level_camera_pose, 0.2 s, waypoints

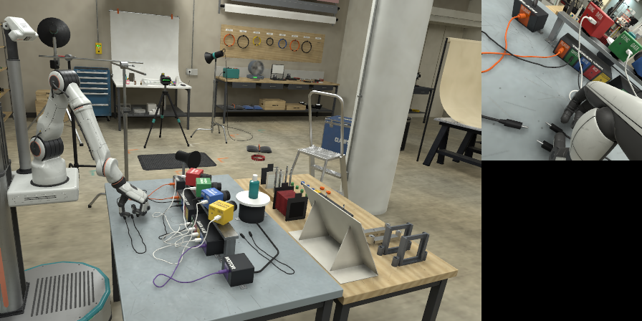R -450 831 1548, -9 100 -3, 92 10 38, 10, tips 24 44 155, 25 89 156, 9 62 105, -14 58 93, -30 56 84. Base. Camera 836, 2 31 95, 100 -8 0
R387708637491600497592510538010t500500500i500500500m500500500r500500500l500500500 B500500500

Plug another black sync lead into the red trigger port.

R390708638492600497594508534010t500500499l500501499
